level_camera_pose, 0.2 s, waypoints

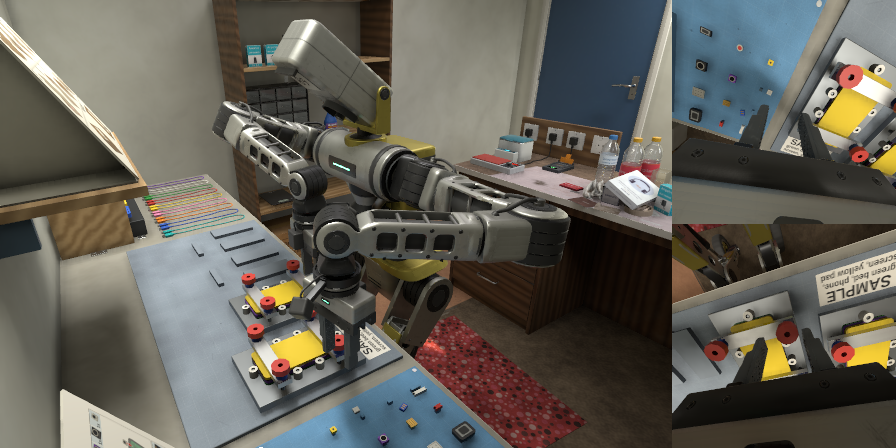R -64 478 788, 0 100 0, 47 0 -88, 47. L -9 460 524, 0 100 0, -67 0 74, 41. Base. Camera 1425, -1 42 91, 100 3 0
R484619447500600500547500412047 L498615381500600500433500574041 B500500500

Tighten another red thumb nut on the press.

R482618451500600500584500446047 L498615381499600500434500575041
